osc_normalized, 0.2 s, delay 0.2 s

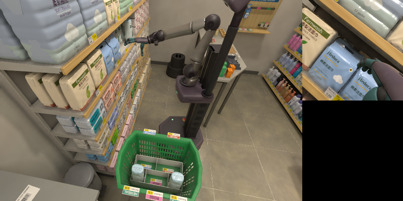R 508 -104 1208, 56 4 -82, 82 5 57, 96, tips 15 -30 113, 21 123 113, 4 124 114, -13 124 111, -29 119 91. Base. Camera 381 964 1702, -1 -72 -69, -100 0 2

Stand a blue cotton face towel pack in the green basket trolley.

[0.166, -0.116, 0.042, -0.005, -0.056, -0.071, -1.00, 0.000, 0.000, 0.000, 0.000, 0.000, 0.000, 0.000, 0.000, 0.000, 0.000, 0.000, 0.000, 0.000, 0.000, 0.000, 0.000, 0.000, 0.000]
